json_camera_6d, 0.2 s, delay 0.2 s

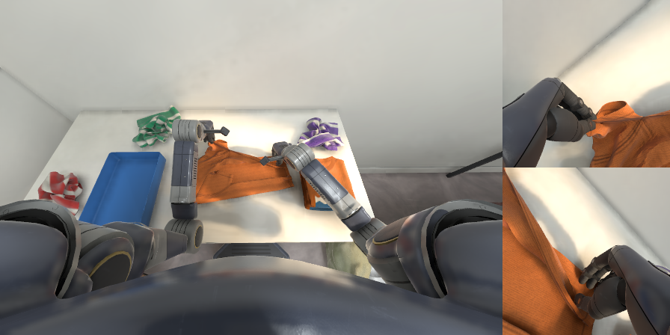R 112 -31 743, 0 47 88, -18 -87 46, 15, tips 15 31 124, 21 61 125, 4 61 125, -12 56 121, -28 58 109. L -171 -117 722, 0 44 90, 1 90 -44, 0, tips 15 -42 125, 22 -50 126, 5 -48 126, -13 -47 122, -28 -49 109. Base. Head 0 62. Camera 660, 0 -47 -88
{"right": {"position": [0.112, -0.031, 0.743], "rotation": [-0.983, 0.163, -0.082, -0.182, -0.869, 0.460], "gripper": 0.015, "thumb": [0.015, 0.031, 0.124], "index": [0.021, 0.061, 0.125], "middle": [0.004, 0.061, 0.125], "ring": [-0.012, 0.056, 0.121], "little": [-0.028, 0.058, 0.109]}, "left": {"position": [-0.171, -0.117, 0.722], "rotation": [1.000, -0.010, 0.005, 0.011, 0.899, -0.438], "gripper": 0.000, "thumb": [0.015, -0.042, 0.125], "index": [0.022, -0.050, 0.126], "middle": [0.005, -0.048, 0.126], "ring": [-0.013, -0.047, 0.122], "little": [-0.028, -0.049, 0.109]}, "base": [0.000, 0.000, 0.000], "head": [-0.001, 1.081]}

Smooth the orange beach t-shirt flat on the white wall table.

{"right": {"position": [0.113, -0.031, 0.744], "rotation": [-0.983, 0.163, -0.082, -0.182, -0.869, 0.461], "gripper": 0.015, "thumb": [0.015, 0.031, 0.124], "index": [0.021, 0.062, 0.125], "middle": [0.004, 0.062, 0.125], "ring": [-0.012, 0.056, 0.121], "little": [-0.027, 0.059, 0.109]}, "left": {"position": [-0.161, -0.086, 0.707], "rotation": [1.000, -0.010, 0.006, 0.011, 0.937, -0.348], "gripper": 0.000, "thumb": [0.020, -0.079, 0.103], "index": [0.018, -0.028, 0.115], "middle": [0.005, -0.037, 0.120], "ring": [-0.013, -0.047, 0.122], "little": [-0.027, -0.049, 0.109]}, "base": [0.000, 0.000, 0.000], "head": [-0.001, 1.081]}
